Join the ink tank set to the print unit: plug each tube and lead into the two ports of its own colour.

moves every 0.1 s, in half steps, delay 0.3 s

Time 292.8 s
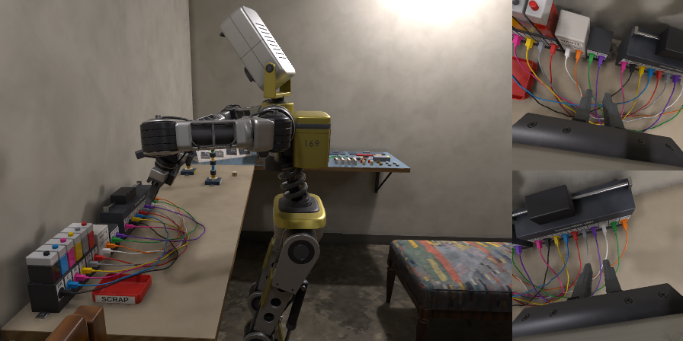C515 R415604602458591502505500600021e473548663 L412604532457590502504500600021e443539461

done
